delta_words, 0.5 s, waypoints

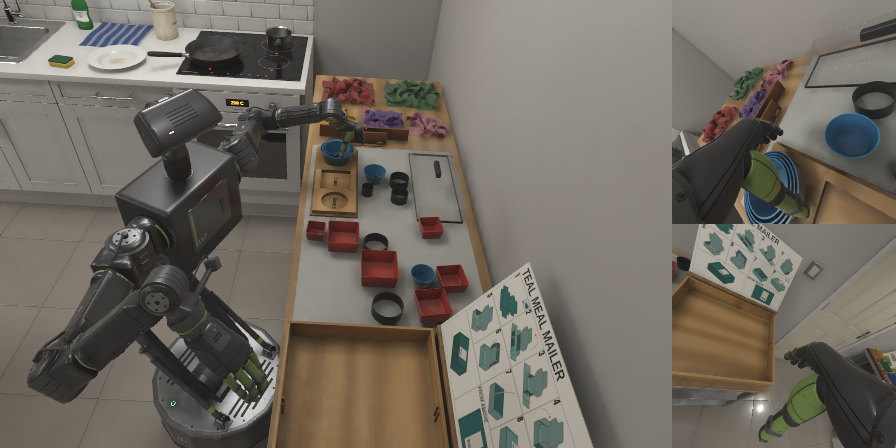R -150 831 467, 0 100 0, 90 0 -43, 96, tips 15 -12 123, 21 106 124, 4 106 125, -13 107 122, -28 104 102. L 106 1034 1497, 1 100 0, -64 1 -76, 96, tips 15 13 123, 21 -107 124, 4 -108 125, -12 -107 121, -27 -102 103. Base. Camera 1140, 3 69 72, 100 -5 0

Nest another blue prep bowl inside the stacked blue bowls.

R right 1 L right 86 down 19 near 66 cw 14t500500500i500500500m500500500r500501500l499497498 B500500500
